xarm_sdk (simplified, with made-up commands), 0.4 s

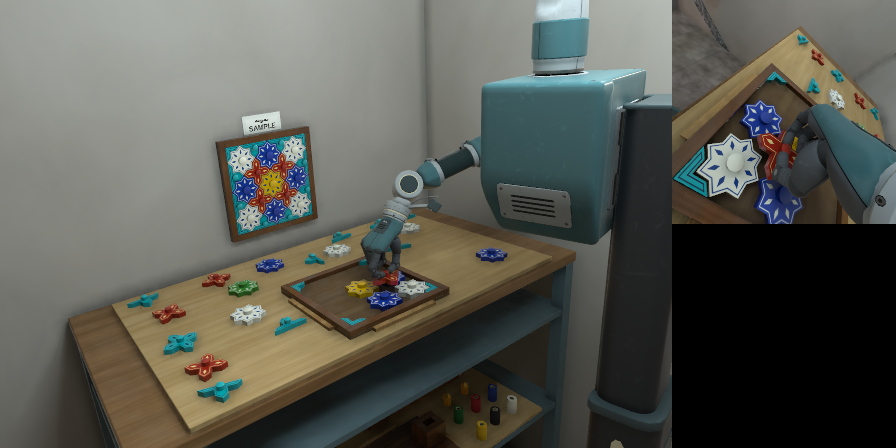R 457 -75 58, -2 1 -100, 11 99 0, 4, tips 17 33 106, 18 60 108, 6 45 63, -10 42 56, -22 42 51. Base. Camera -249 774 580, 67 -66 -33, -72 -69 -8
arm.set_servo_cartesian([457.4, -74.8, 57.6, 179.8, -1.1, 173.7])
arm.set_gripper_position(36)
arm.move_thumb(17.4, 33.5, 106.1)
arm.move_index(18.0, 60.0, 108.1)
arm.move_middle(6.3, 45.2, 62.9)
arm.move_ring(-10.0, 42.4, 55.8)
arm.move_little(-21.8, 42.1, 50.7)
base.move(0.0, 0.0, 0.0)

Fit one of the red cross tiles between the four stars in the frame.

arm.set_servo_cartesian([455.8, -73.8, 48.0, 178.8, -0.9, 172.2])
arm.set_gripper_position(0)
arm.move_thumb(18.0, 39.5, 103.5)
arm.move_index(19.3, 52.8, 104.3)
arm.move_middle(6.3, 44.8, 62.9)
arm.move_ring(-10.1, 42.6, 55.7)
arm.move_little(-21.4, 42.1, 50.6)
